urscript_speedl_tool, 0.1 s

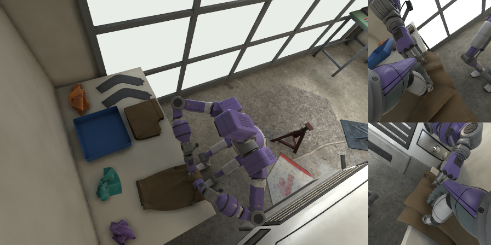R 262 1448 394, 2 100 -6, 37 -6 -93, 35, tips 15 22 124, 21 72 125, 4 72 126, -13 72 122. L 320 1447 274, 4 100 -6, 49 -7 -87, 0, tips 13 -45 122, 18 -55 125, 3 -55 125, -13 -50 122. Base. Camera 1469, 13 87 47, 99 -15 0

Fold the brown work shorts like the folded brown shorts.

speedl(in_tool([0.001, -0.010, 0.011, 0.07, 0.00, 0.00]), a=5) # right
rq_move(161) # right
set_thumb([0.000, 0.000, 0.000]) # right
set_index([0.000, 0.000, 0.000]) # right
set_middle([0.000, 0.000, 0.000]) # right
set_ring([0.000, 0.000, 0.000]) # right
speedl(in_tool([0.000, 0.000, 0.000, 0.00, 0.00, 0.00]), a=5) # left
rq_move(255) # left
set_thumb([0.000, 0.000, 0.000]) # left
set_index([0.000, 0.000, 0.000]) # left
set_middle([0.000, 0.000, 0.000]) # left
set_ring([0.000, 0.000, 0.000]) # left
set_base([0.000, 0.000, 0.00])
